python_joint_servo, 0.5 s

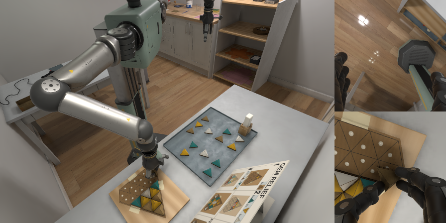R joints 82 103 -117 117 -57 -13 20, 252 -515 914, 0 1 -100, 17 99 1, 17, tips 0 -17 145, 23 16 147, 0 17 147, -23 89 139. L joints 0 123 2 128 -69 26 -136, 367 422 1194, 0 0 -100, 0 -100 0, 126, tips 0 76 145, 23 -74 147, 0 -74 147, -23 -74 147. Torso joints 869. Base. Camera 465 -870 1653, -24 69 -68, 96 26 -7
right.servo_j([1.434, 1.792, -2.044, 2.042, -0.998, -0.225, 0.343])
right.gripper.move(0.017)
right.move_thumb(0.000, -0.017, 0.145)
right.move_index(0.023, 0.016, 0.147)
right.move_middle(0.000, 0.017, 0.147)
right.move_ring(-0.023, 0.089, 0.139)
left.servo_j([-0.002, 2.144, 0.028, 2.238, -1.207, 0.456, -2.379])
left.gripper.move(0.126)
left.move_thumb(0.000, 0.076, 0.145)
left.move_index(0.023, -0.074, 0.147)
left.move_middle(0.000, -0.074, 0.147)
left.move_ring(-0.023, -0.074, 0.147)
torso.move(0.869)
base.move(0.000, 0.000, 0.000)

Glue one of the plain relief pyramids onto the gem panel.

right.servo_j([1.400, 1.761, -2.109, 1.979, -0.868, -0.188, 0.320])
right.gripper.move(0.015)
left.servo_j([-0.001, 2.144, 0.027, 2.239, -1.207, 0.456, -2.379])
